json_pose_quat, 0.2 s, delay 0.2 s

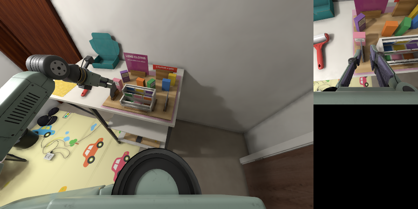R 664 258 149, 63 -21 -75, -35 -94 -2, 23. Base. Camera 232 0 501, 63 0 -78, 0 -100 0
{"arm": {"position": [0.664, 0.258, 0.149], "rotation": [0.052, 0.920, -0.168, 0.351], "gripper": 0.023}, "base": [0.000, 0.000, 0.000]}

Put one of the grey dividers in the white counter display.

{"arm": {"position": [0.675, 0.269, 0.142], "rotation": [0.045, 0.924, -0.121, 0.361], "gripper": 0.022}}
